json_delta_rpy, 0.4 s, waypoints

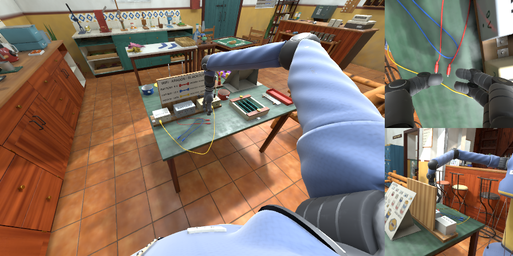R 863 -324 76, -15 4 -99, 98 -12 -15, 24, tips 0 -24 159, 15 23 160, -15 22 160. Base. Camera 136 -25 710, 67 -17 -72, -24 -97 0

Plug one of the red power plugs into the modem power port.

{"arm": {"position": {"x": -6.2, "y": -0.2, "z": -68.1}, "rotation": {"roll": -1.2, "pitch": 0.5, "yaw": -14.5}, "thumb": {"thumb_x": 0.0, "thumb_y": 0.1, "thumb_z": 0.0}, "index": {"index_x": 0.0, "index_y": 0.1, "index_z": -0.1}, "middle": {"middle_x": 0.0, "middle_y": -0.1, "middle_z": 0.1}}, "base": {"forward": 0.1, "left": 0.0, "turn_left": 0.0}}
